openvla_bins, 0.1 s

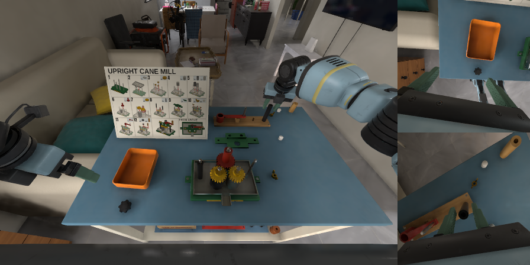R 333 -120 663, 5 46 89, 96 21 -17, 37. L -311 100 346, 2 54 84, 98 14 -11, 110. Base. Head 0 48. Camera 509, 0 -67 -74

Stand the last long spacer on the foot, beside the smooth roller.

128 128 128 128 128 128 7 128 128 128 128 128 128 255 128 128 128 128 128
